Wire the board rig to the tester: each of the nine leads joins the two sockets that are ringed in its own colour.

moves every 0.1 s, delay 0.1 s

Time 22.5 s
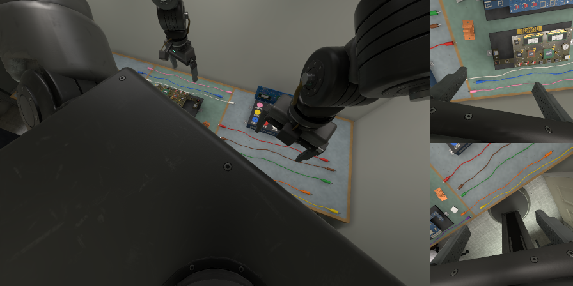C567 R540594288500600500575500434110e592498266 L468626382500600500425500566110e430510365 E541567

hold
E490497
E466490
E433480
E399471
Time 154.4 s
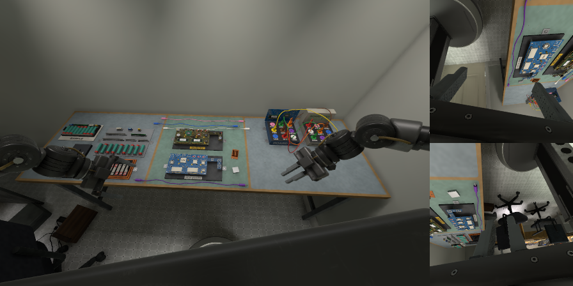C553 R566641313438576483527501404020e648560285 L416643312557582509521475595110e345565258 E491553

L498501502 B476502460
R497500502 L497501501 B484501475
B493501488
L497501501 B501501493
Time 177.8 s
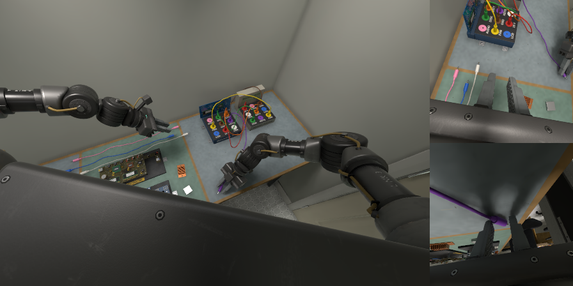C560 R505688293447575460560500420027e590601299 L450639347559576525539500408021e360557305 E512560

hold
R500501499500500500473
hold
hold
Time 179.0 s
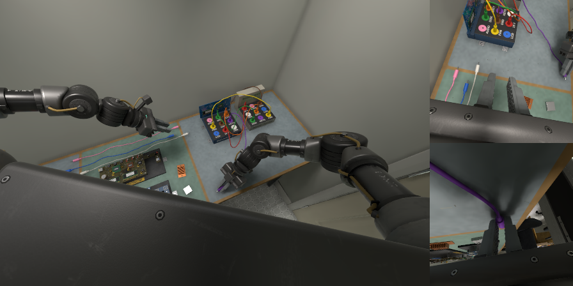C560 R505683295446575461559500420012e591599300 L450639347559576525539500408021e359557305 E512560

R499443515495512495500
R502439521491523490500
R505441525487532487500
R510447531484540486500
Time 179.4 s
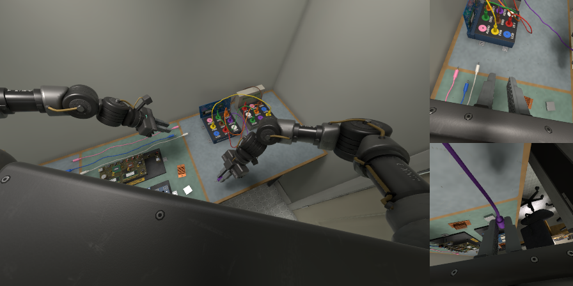C560 R505661302445577468535486407012e598588304 L450639347559576525539500408021e359557305 E512560

R514454533482545486500
R517462536481548487500
R520467538481551488500
R523473539480551491500
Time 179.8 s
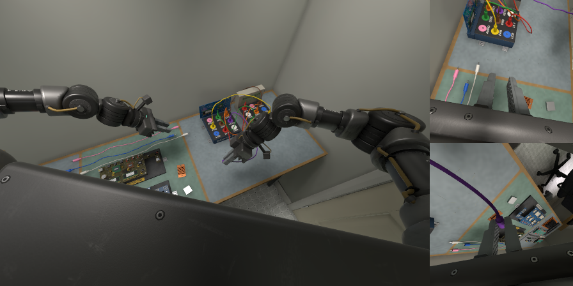C560 R512645316444581483472462412011e606581303 L450639347559576525539500408021e359557305 E512560

R524476541480552493500
R526480542480552495500
R527483543481553497500
R528486544481553500500
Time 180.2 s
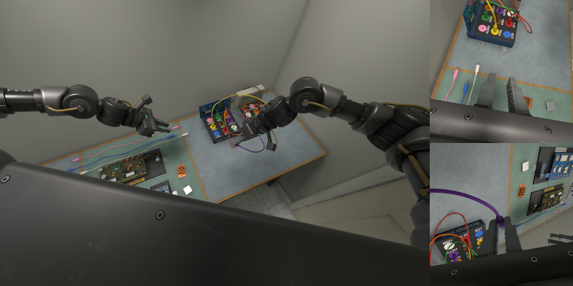C560 R521637332444583501423449463011e613577301 L450639347559576525539500408021e359557305 E512560

R528488544481553503500
R529490543481552505500
R530492543482552507500
R531494544482552510500
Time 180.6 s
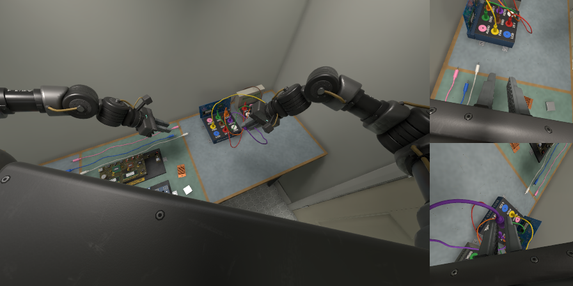C560 R532633349446582518424444533011e617577298 L450639347559576525539500408021e359557305 E512560

R530496545483552512500e507505493
R531498544483551514500e506506493
R530500544484551516500
R530503543485550519500
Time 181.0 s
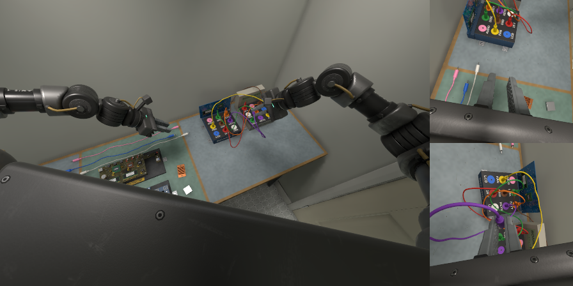C560 R544632366450579535476448582011e619580295 L450639347559576525539500408021e359557305 E512560

R529506542486550521500
R530510541486549524500
R529515540487548526500
R527523538488546528500
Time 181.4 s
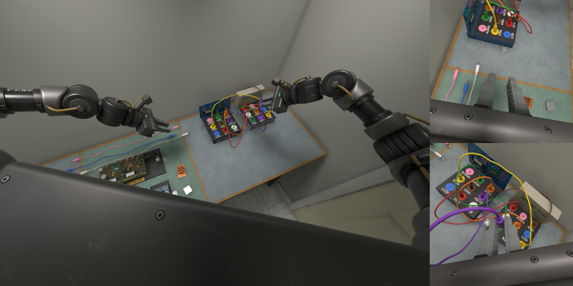C560 R556635382456573552546469583011e617588293 L450639347559576525539500408021e359557305 E512560

R525533534489543527500
R520547528492534522500
R514556520495522515500
R507555511498511508500
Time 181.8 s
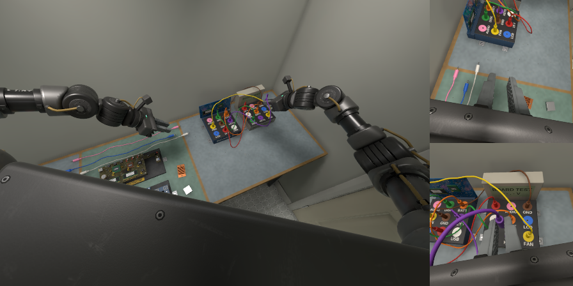C560 R564652393461568562584498554011e609599291 L450639347559576525539500408021e359557305 E512560

R503546505
R500537501
R499530499
R499518499
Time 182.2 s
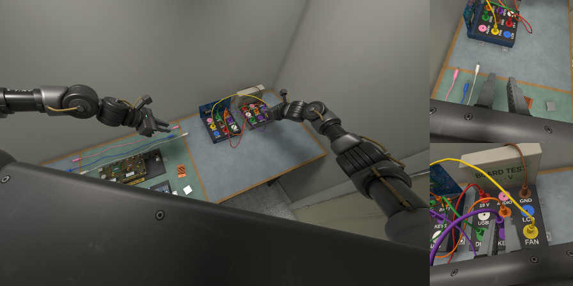C560 R565667395461567564586501551011e602604291 L450639347559576525539500408021e359557305 E512560

R500507500
hold
hold
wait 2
R500502499
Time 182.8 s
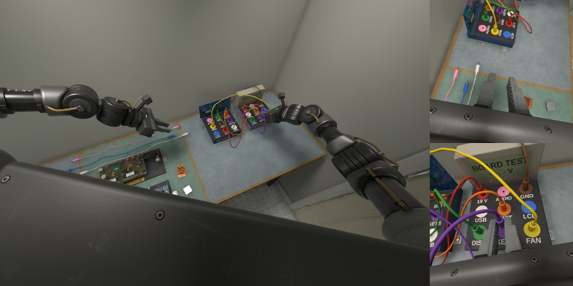C560 R565669395462567564586500551011e601605291 L450639347559576525539500408021e359557305 E512560

R500504498
R500508498
R500510499
R500510500
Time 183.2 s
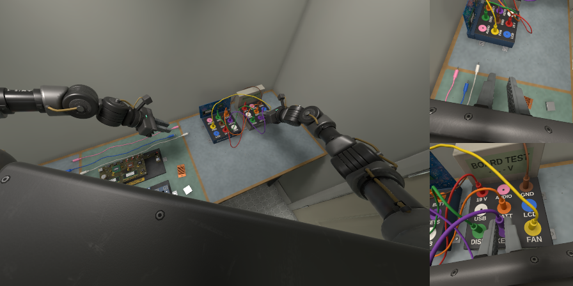C560 R565672394462567564586500551011e600605291 L450639347559576525539500408021e359557305 E512560

R500509500
R501510500
R500513500
R500521499500500499500
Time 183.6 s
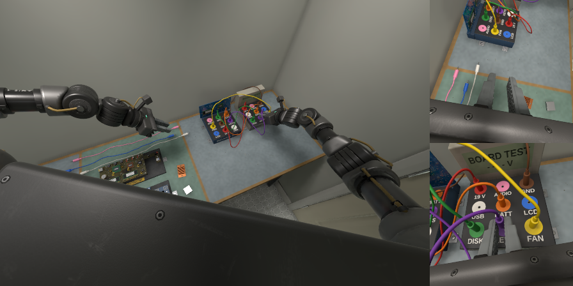C560 R565675395461566564586500551011e598606293 L450639347559576525539500408021e359557305 E512560

R500524500
R500522500
R500522500
R500513500
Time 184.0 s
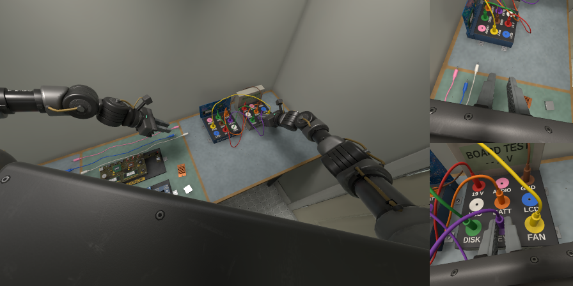C560 R566677397461564566586499552012e595606296 L451639348559576526539500408021e360557307 E512560

R500503499
R500500499
R500498499
hold
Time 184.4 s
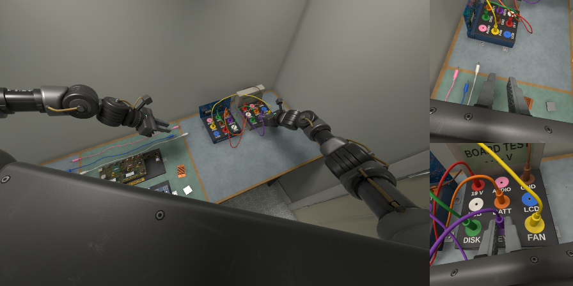C560 R565677394462566564586500552011e597606291 L450639347559576525539500408021e359556304 E512560

hold
hold
hold
hold
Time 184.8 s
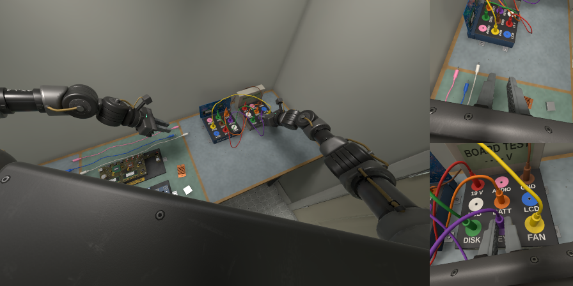C560 R565677394462567564586499551011e597606292 L450639347559576525539500408021e359556305 E512560

R499498499500500500510
R499498499500500500506
R500498499
hold
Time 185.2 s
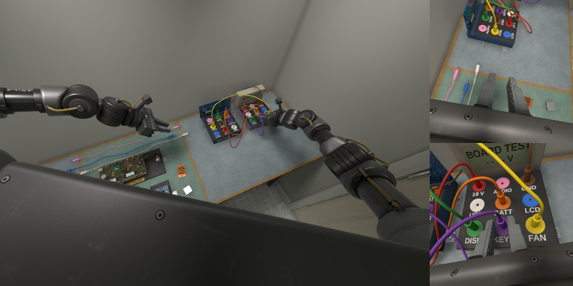C560 R565676394462567564586499552017e597606292 L450639347559576525539500408021e359557305 E512560

R502499499 L501505507500499499500
R503497496 L502514519501498497500
R504494493 L503527530502497495500
R505491491e519500489 L504539537503497495500
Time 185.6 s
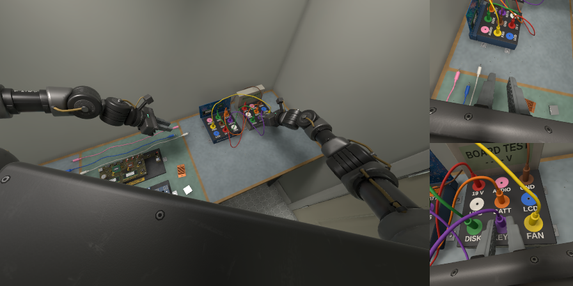C560 R566675393462567564586499551017e600607290 L451644353561574527541499409021e362560308 E512560

R506479490500499500500 L504549536503497495500
R506461490501497498500 L503556531502497496500
R505447489503488492500 L502558521502497497500
R504441486507474482500 L501555512e525534512
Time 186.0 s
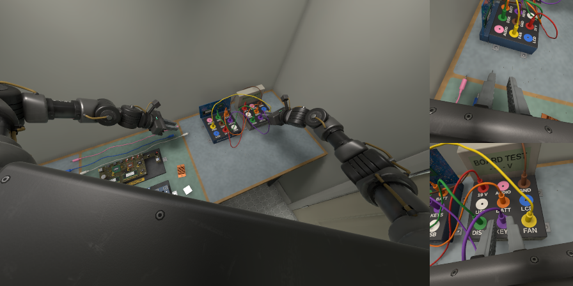C560 R568662389461567563583495556017e611604286 L452664365564570531544499410021e371573314 E512560

R501446483510463475500 L500547505
R499455482513456472500 L500536502
R496464482514453473503 L500525500
R494471482515452474500 L500512500
